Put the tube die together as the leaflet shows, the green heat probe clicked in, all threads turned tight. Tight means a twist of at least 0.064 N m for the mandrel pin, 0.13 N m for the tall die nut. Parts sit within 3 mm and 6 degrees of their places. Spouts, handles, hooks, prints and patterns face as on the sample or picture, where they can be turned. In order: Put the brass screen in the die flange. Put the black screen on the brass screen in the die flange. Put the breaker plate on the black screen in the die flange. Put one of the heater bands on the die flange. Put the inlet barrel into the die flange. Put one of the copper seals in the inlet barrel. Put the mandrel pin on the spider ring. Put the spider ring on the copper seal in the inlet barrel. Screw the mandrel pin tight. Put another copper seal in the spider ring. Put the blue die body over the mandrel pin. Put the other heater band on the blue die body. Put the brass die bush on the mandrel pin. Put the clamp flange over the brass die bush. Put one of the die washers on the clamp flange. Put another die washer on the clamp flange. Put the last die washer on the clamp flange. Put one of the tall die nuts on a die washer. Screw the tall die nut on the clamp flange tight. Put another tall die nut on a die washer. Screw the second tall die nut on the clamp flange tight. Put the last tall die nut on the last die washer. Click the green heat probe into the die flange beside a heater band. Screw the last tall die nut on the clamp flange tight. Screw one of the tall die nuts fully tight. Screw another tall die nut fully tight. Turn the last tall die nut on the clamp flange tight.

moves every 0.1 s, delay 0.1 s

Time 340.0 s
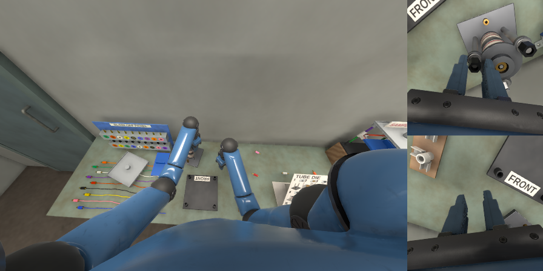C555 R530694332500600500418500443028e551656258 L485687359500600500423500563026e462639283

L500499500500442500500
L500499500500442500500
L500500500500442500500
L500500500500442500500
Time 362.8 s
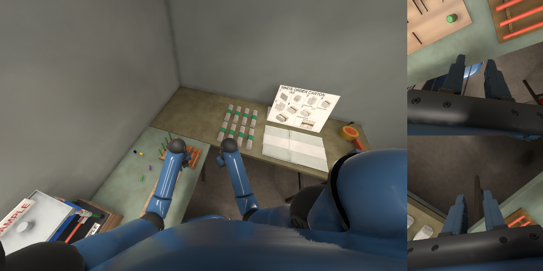C555 R530694332500600500418500443028e551656258 L471691329500600500578500563033e452653254

B516492488
B514493490
B511495492
B509496494
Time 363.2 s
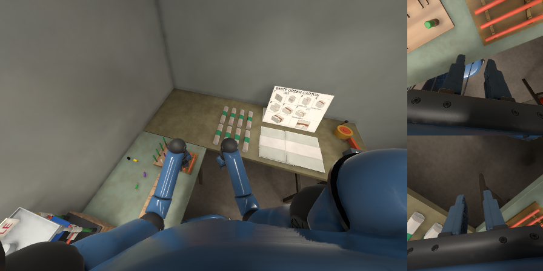C555 R530694332500600500418500443028e551656258 L472691329500600500578500563033e452653254

B506497496
B504498498
hold
hold
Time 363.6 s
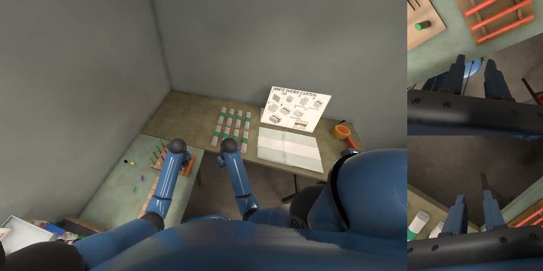C555 R530694332500600500418500443028e551656258 L471691329500600500578500563033e452653254

L494499500501495500500
L485498500501489500500
L472497502502480501500
L461496503503471501500
